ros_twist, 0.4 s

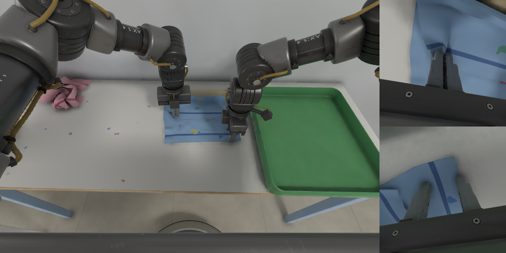R 480 -146 14, 0 0 -100, -100 2 0, 40. L 570 54 19, 0 0 -100, 8 -100 0, 2. Base. Head 0 55. Camera 122 0 567, 57 0 -82, 0 -100 0

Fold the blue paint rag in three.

right_twist: {linear: {x: 0.000, y: 0.000, z: 0.000}, angular: {x: 0.00, y: 0.00, z: 0.00}}
right_gripper: {position: 0.040}
left_twist: {linear: {x: 0.004, y: 0.014, z: 0.031}, angular: {x: 0.00, y: 0.00, z: 0.00}}
left_gripper: {position: 0.005}
cmd_vel: {linear: {x: 0.000, y: 0.000}, angular: {z: 0.000}}
head: {pan: 0.00, tilt: 0.00}
